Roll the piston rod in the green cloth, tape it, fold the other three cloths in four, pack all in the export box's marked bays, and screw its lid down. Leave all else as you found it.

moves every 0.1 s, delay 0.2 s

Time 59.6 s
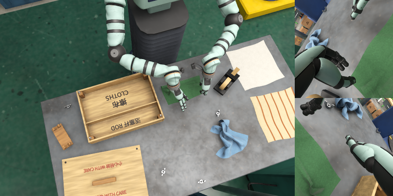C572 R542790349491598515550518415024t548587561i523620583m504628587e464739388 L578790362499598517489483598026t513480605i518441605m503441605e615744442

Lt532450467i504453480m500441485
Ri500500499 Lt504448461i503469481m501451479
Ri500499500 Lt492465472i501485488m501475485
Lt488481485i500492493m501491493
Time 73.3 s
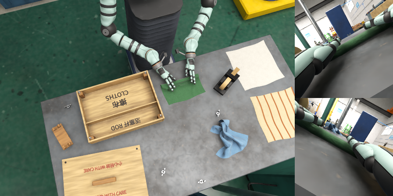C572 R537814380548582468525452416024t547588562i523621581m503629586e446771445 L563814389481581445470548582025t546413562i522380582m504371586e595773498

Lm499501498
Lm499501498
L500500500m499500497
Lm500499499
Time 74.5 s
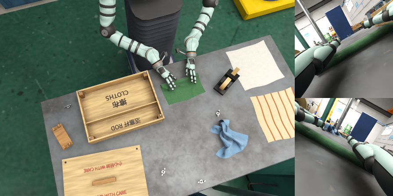C572 R537809380547582469526453416024t547588562i523621581m503629586e443768441 L563809389481583447471547584025t546413562i522380582m503371585e598771497

R499483495507496512500 L504483496512504494500e523477475
R499485495508496513500 L504485496513505494500
R500486495507495513500 L504486497514505494500
R500486495507495513500 L504486497514504494500
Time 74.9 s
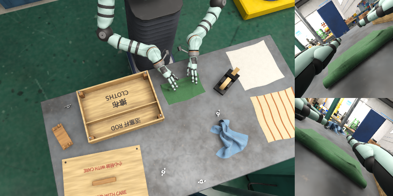C572 R537802378534592479538466414024t547588562i523621581m503629586e442759429 L565802388485592463479534592025t546413562i522380582m503371585e608762487

R499486494507496513500 L504486496513504494500
R499487495507496513500 L504487496513505494500
R499487495508496512500e512474479 L503487497514505494500
R500486494508496512500 L503487497513504494500
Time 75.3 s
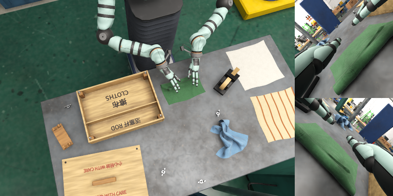C572 R536797375513599492550486414024t547588562i523621581m503629586e446750419 L567797386493599486489513599025t546413562i522380582m503371585e611753477

R500488496506496510500 L502489497510503495500
R500492499504497507500 L501492499507503496500
R499495500 L501494500504502498500
L500497501
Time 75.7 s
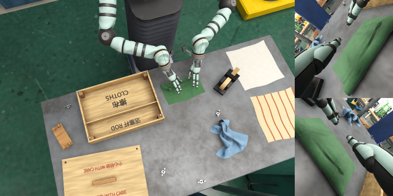C572 R535793373501600500555499416024t547588562i523621581m503629586e450741413 L568794385500600499494501600025t546413562i522380582m503371585e611746470

hold
R500498501
hold
Rt505497502i499498503m500499501
Rt517479513i498490510m500493507
Rt516454528i496479517m500481514
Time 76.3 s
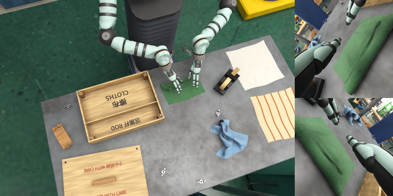C572 R535793373500600500555500416024t547588562i523621582m503629586e451741413 L568793385500600501495499600025t546413562i522380582m503371585e611745469

Rt495431538i496473518m500468517
Rt458421531i497479512m500469513
Rt452440518m500478507
Rt464464504m500490502
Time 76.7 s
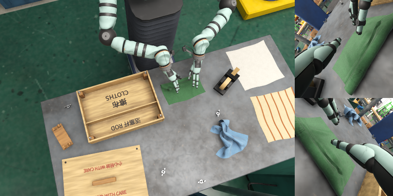C572 R535793373500600500555500416057t552526600i518592603m503600603e451741413 L568793385500600501495499600025t546413562i522380582m503371585e611746469

Rt484484498
Rt492493498
Lt505503501i500502502m500501501
Lt518520512i498510510m500508507
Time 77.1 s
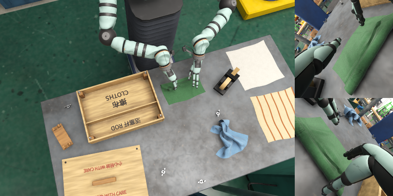C572 R535793373500600500555500416080t516491604i518587605m503590605e451741413 L568793385500600501495499600025t546413562i522380582m503371585e611746469

Lt517545528i496521517m500517514
Lt495569539i496527519m500530517
Lt457580532m500529513
Lt451561518i499514508m500521508
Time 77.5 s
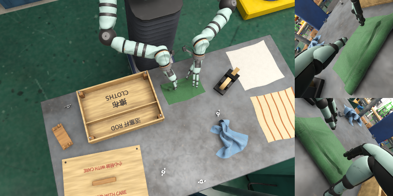C572 R535793373500600500555500416080t513489603i518587605m503590605e451741413 L568793385500600501495499600037t564437578i520393594m503382595e611746469

Lt465533504i499506503m500512503
Lt486516497m500506501
Rt500501500i500499500m500498500 Lt492502499i500502501m500504500
R500500501t500506501i500494500m500493500 L500500501t494494500i500507501m500508500
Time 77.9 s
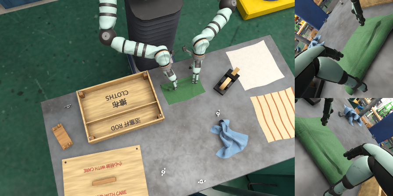C572 R535793373500600500555500416080t513489603i518587605m503590605e451741413 L568793385500600501495499600081t519505605i518410604m504408605e611746469

R500503501500500501500t500511501i500489500m500488500 L500502501t496486500i500512501m500512500
R499504501t500515501m500488500 L499503501t498487500i500512501m500512500
R499503501t500513500i500491499m500488500 L500503501t500489500i500512500m500511500
R500503501t500512500i500489500m500488500 L500504501i500512500m500512500
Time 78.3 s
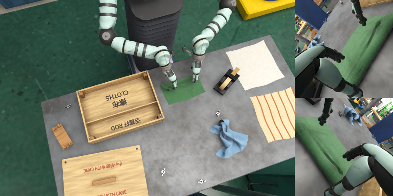C572 R535794373500600500555500416070t513497604i517578606m503581605e451741413 L568794385500600501495499600067t513499605i518420605m504418605e611746469

R500504501t500503500i500498500m500499500 L500504502t500493500i500510500m500511500
R500504501t500513500i500491500m500496500 L500503502500499500500t500493500i500501500m500501500
R500504501t500504500i500497500m500497500 L500503501t499500500i500499500m500500499
R500504501t500504500m500495500 L500503501t500501500i500501500m500501500
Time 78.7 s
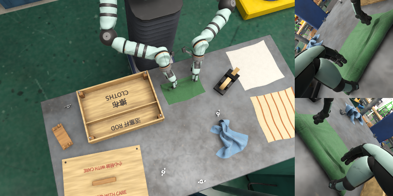C572 R535796373500600500555500416050t513508604i517570605m503572605e452742414 L568796385500600501495499600045t513490605i518433606m504432605e610747470

R499503501i500499500m500498500 L500503501t500498500i500505500m500504500
R499503502t501512498i500492499m500497499 L500503501t500501500i500501500m500501500
R499504502t500499500i500499500m500499500 L500504501t500499500i500501500m500501500
R500504501t500498500i500501500m500498500 L499504501m500501500
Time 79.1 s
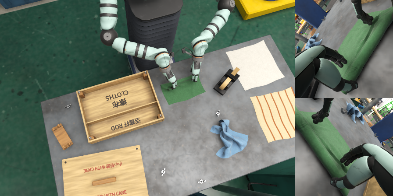C572 R535798373500600500555500416040t513513605i517566605m503568605e452743415 L568799385500600501494499600042t513488605i518434606m504433605e609748470

R500504501 L499503501t500499500i500501500m500502500
R500504501 L500503501
R500503501 L500503502
R500503501 L500503502
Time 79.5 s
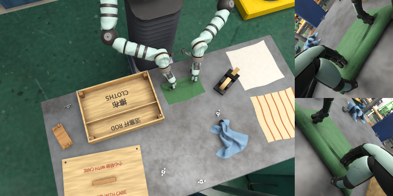C572 R535801374499600500555500416039t513514604i517565605m503566605e452744415 L568801385500600501494499600041t513488605i518434606m504434605e609749470

R499504501 L500503501
L499502501
L499500501
R500499501
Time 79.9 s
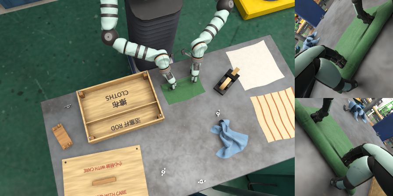C572 R535803374500600500555500416039t513513604i517565605m503565605e453745416 L568803386500600501494499600041t513487605i518434606m504434605e608749470

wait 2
Rt500501500i500499500m500499500 Lt500499500i500502500m500501500
Rt500505500i500495500m500495500 Lt500495500i500506500m500505500
hold
Ri500495500m500495500 Lt500495500i500506500m500505500
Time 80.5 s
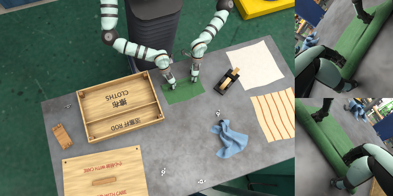C572 R535803374500600500555500416037t513514604i517564605m503564605e453745416 L568803386500600501494499600038t513486605i518436606m504435605e608749470

Rt500504500i500495500m500495500 Lt500495500i500506500m500505500
Rt500504500i500495500m500496500 Lt500496500i500506500m500505500
Rt500504500i500495500m500495500 Lt500495500i500507500m500505500
Rt500504500i500495500m500495500 Lt500495500i500507500m500505500
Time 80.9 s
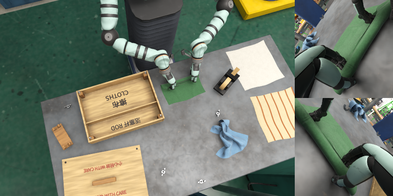C572 R535803373500600500555500416026t513519604i517559605m503558605e453745416 L568803385500600501494499600026t513481605i518442606m504442605e608749470

Rt500504500i500494500 Lt500495500i500508499m500505500
Rt500504500i500494500m500495500 Lt500495500i500509499m500505500
Rt500504500i500493500m500495500 Lt500493500i500505499m500505500
Rt500505500i500492499m500495500 Lt500497499m500505500
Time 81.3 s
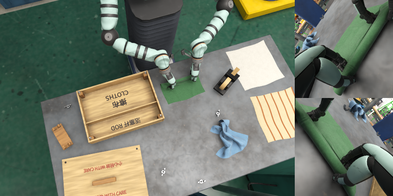C572 R535803374500600500555500416019t513522605i518555606m503553605e453745416 L568803386500600501494499600020t513479605i518446607m504447605e608749470

Rt500502500m500495500 Lm500505500
Ri500496499m500494500 Lm500506500
Rm500494499 Lm500507499
Rt499504499m500493499 Lm500507499
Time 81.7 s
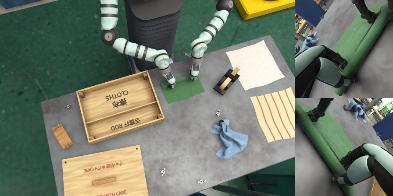C572 R535803374500600500555500416019t514520606i518553606m503550606e453745416 L568803386500600501494499600019t513480605i518446606m504451606e608749470

Rt500511498i500493498m500496498 Lt500491498i499507498m500504498
R499500501t500518496i499489497m500495497 Lt500484496i499511496m500505496
Rt501524493i499486495m501493496 Lt501478494i499514495m500507496
hold
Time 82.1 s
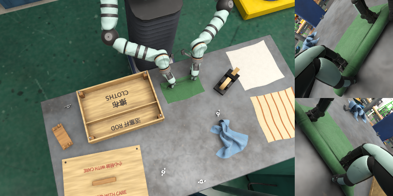C572 R535803374500600500555500416018t514519606i518552606m503549606e453745416 L568803386500600501494499600018t514480605i518448606m503452606e608749470

hold
hold
hold
R500498501501500500500 L500498501
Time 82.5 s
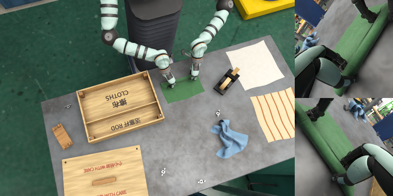C572 R535803374500600500555500416017t514520605i518551606m504549606e453745416 L568803386500600501494499600017t514479605i518448606m503452606e608749470

R500497500502500501500 L500496500502500500500
R500494499503500501500 L501493499503500501500
R500491499505500502500 L501491499504500502500
R500490499507500502500 L501490499507500502500
R500491499508500502500 L501491498509500502500
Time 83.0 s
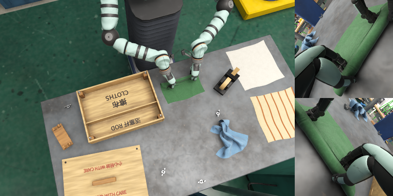C572 R536802373498600504555504416017t514520606i518552606m504549606e454743414 L568802385499600504494496600017t514479605i518448606m503452606e608748469

R500492498509500503500 L501492497510500503500
R501492497510500503500 L501492497510500503500
R501492497510500503500 L501492497510500503500
R501493498510500504500 L501493497510500503500
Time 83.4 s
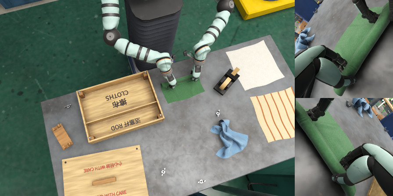C572 R536799372494598517554518418017t514520605i518552606m504549606e458739412 L569799384494598518494482598017t514479605i518448606m503452606e606743464

R500493498510500504500 L501494497510500503500
R501493498510500503500 L501493497510500503500
R501493498510500503500 L501493497510500503500
R500494499509500503500 L501494498509500503500i499514495
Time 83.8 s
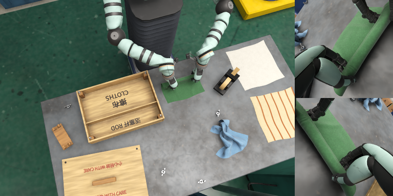C572 R536797371488593534552535423017t515520605i517552606m504549606e465736411 L569797382489593534496465594016t514479605i518448606m503452606e602739458

R500494499507500502500 L501494499507500502500
R500495500504500501500 L500495500504500501500
hold
R499497502500500500500
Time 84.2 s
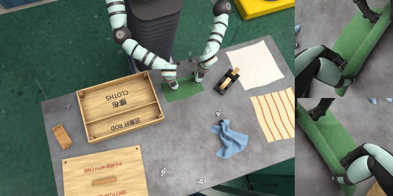C572 R536795371485589544551545427017t515521605i517552606m504549606e471733411 L570795382486589544497455589016t514479605i517448606m503452606e597736454

L500498501500500500500
L500498501
hold
R500498501
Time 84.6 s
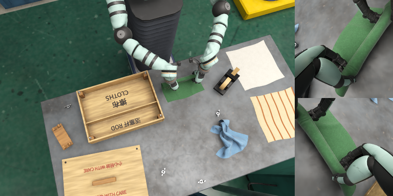C572 R536795371485588545551546427017t515521605i517552606m504549606e471733411 L570795382485588545497454589016t514479605i517448606m503452606e597736453

R500499501 L500499501
R500501500 L500501501
R500503500 L500503500
R500504499 L500504499
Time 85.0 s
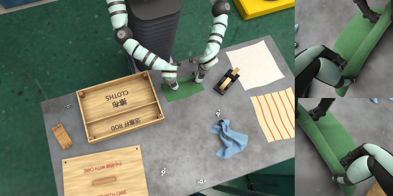C572 R537796370485588545551546427017t515521605i517552606m504549606e472733411 L570796381485588545497454589016t514479605i517448606m503452606e596736453

R500504498 L500504498
R500503498 L501503498
R501502497499500500500 L501502497499500500500
R501501496 L502501496
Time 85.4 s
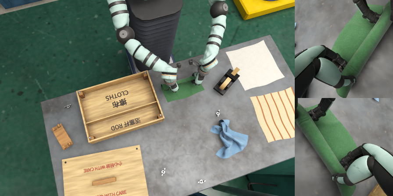C572 R537799369485588545551546427017t515521605i517552606m504549606e474734412 L570799380485588545497454589016t514479605i517448606m503452606e594736452

R501501496498500499500 L502501496498500499500
R501501496 L502501496
R501500495498500500500 L502501496498500499500
R501500495497500499500 L502501496497500499500
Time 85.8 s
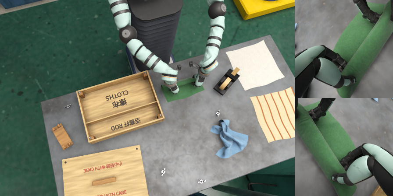C572 R538800366486589543551544426017t515521605i517552606m504549606e478734412 L571800377486589543497456590016t514479605i517448606m503452606e591735451

R501500496494500498500 L501500497494500499500
R501500498492500497500 L501500498492500498500
R500499499490500497500 L501499499490500497500
R500499500490500497500 L501499500489500496500
